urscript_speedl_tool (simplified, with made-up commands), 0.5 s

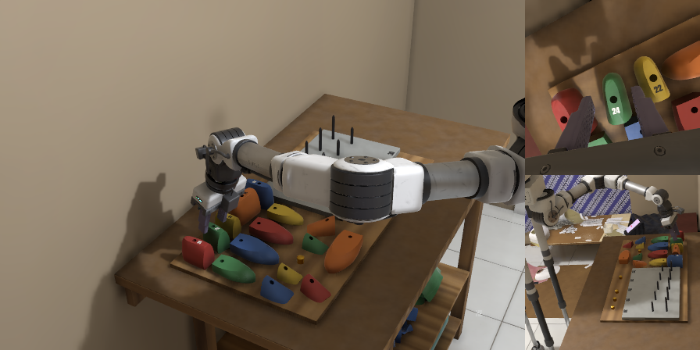R -141 849 1157, -22 95 21, 70 0 72, 44. Base. Camera 928, -2 54 84, 100 4 0

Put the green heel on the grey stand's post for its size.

speedl(in_tool([-0.029, 0.000, 0.087, 0.00, 0.00, 0.00]), a=5)
rq_move(152)
set_base([0.000, 0.000, 0.000])
